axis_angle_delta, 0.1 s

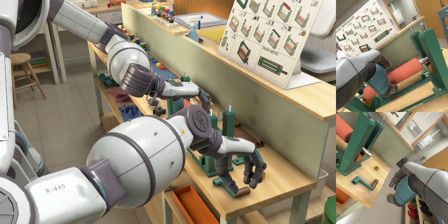R 495 -429 93, 16 -17 -97, 99 7 15, 25, tips 21 35 153, 30 80 155, 5 80 154. L 529 -106 122, 38 0 -93, -93 0 -38, 39, tips 21 -28 153, 30 -88 154, 6 -89 154. Base. Camera 77 -1002 672, 32 82 -47, 92 -38 -4

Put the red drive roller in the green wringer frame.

right position: 0.0 0.0 0.0; gripper: 2.5; thumb: 0.1 0.0 0.0; index: 0.0 0.0 -0.1; middle: 0.0 0.0 0.0
left position: 0.0 0.0 -0.3; gripper: 2.5; thumb: 0.2 -3.2 -1.0; index: -0.1 1.9 -0.5; middle: 0.1 1.0 -0.3
base: 0.0 0.0 0.0
